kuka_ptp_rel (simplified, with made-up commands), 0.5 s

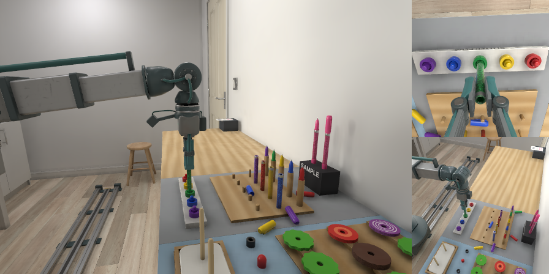R joints 0 96 116 124 0 -97 -1, 743 4 932, -1 0 -100, -2 100 0, 11. Torso joints 596. Base. Camera 701 -599 1141, 15 96 -22, 99 -15 -2

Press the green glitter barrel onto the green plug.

PTP_REL {A1 -0.01, A2 -1.07, A3 0.2, A4 0.1, A5 0.00, A6 0.99, A7 0.00}
GRIP(0.0)
